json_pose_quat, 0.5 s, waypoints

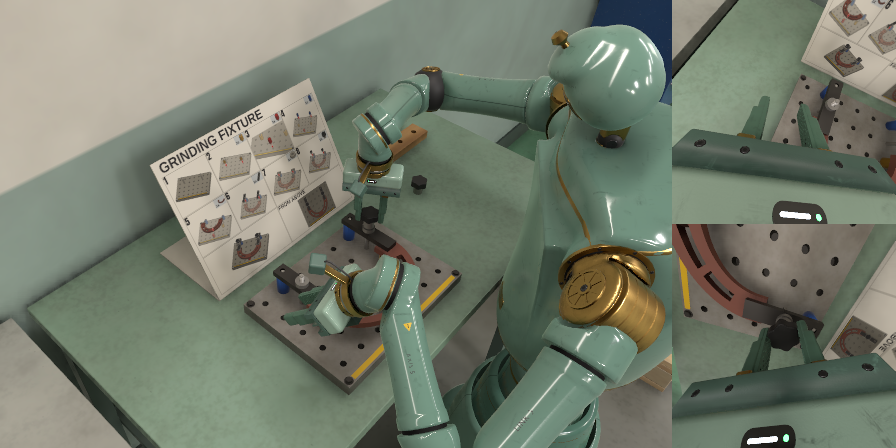R 433 -89 124, -1 1 -100, 100 3 -1, 35. L 507 198 157, 70 -19 -68, -27 -96 -1, 39. Base. Camera 351 804 960, 12 -71 -70, -98 -20 3
{"right": {"position": [0.433, -0.089, 0.124], "rotation": [0.007, -0.696, -0.718, 0.001], "gripper": 0.035}, "left": {"position": [0.507, 0.198, 0.157], "rotation": [0.051, 0.909, -0.127, 0.394], "gripper": 0.039}, "base": [0.000, 0.000, 0.000]}

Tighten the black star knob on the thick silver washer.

{"right": {"position": [0.434, -0.089, 0.123], "rotation": [0.005, -0.968, -0.252, 0.003], "gripper": 0.025}, "left": {"position": [0.508, 0.198, 0.157]}}
